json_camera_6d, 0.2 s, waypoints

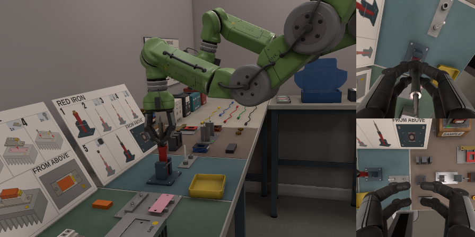R 70 -98 1126, -22 93 30, 33 -22 92, 17, tips 18 -17 131, 18 16 130, -18 16 130, -18 -16 130. L -50 63 930, 6 98 21, 100 -6 -3, 0, tips 20 2 145, 18 -4 146, -18 -7 146, -18 5 146. Base. Camera 382, -6 -98 -21
{"right": {"position": [0.070, -0.098, 1.126], "rotation": [-0.919, -0.302, 0.253, 0.325, -0.219, 0.920], "gripper": 0.017, "thumb": [0.018, -0.017, 0.131], "index": [0.018, 0.016, 0.130], "middle": [-0.018, 0.016, 0.130], "ring": [-0.018, -0.016, 0.130]}, "left": {"position": [-0.050, 0.063, 0.930], "rotation": [0.016, -0.208, 0.978, 0.998, -0.056, -0.029], "gripper": 0.000, "thumb": [0.020, 0.002, 0.145], "index": [0.018, -0.004, 0.146], "middle": [-0.018, -0.007, 0.146], "ring": [-0.018, 0.005, 0.146]}, "base": [0.000, 0.000, 0.000]}

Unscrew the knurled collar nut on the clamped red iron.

{"right": {"position": [0.070, -0.098, 1.125], "rotation": [-0.919, -0.302, 0.253, 0.325, -0.219, 0.920], "gripper": 0.017, "thumb": [0.018, -0.017, 0.131], "index": [0.018, 0.017, 0.131], "middle": [-0.018, 0.017, 0.131], "ring": [-0.018, -0.017, 0.131]}, "left": {"position": [-0.049, 0.063, 0.930], "rotation": [0.056, -0.209, 0.976, 0.997, -0.049, -0.067], "gripper": 0.000, "thumb": [0.019, -0.002, 0.143], "index": [0.018, 0.004, 0.141], "middle": [-0.018, 0.003, 0.141], "ring": [-0.018, -0.005, 0.141]}, "base": [0.000, 0.000, 0.000]}
